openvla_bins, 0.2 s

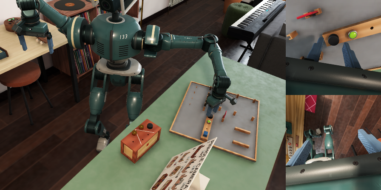R -464 -204 1076, -7 75 65, -99 -12 4, 110. L 377 94 1329, -7 75 66, -79 36 -50, 45. Base. Camera 976, 7 -75 -65

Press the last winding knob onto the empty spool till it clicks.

128 128 128 128 128 128 255 128 133 132 128 128 128 82 128 128 128
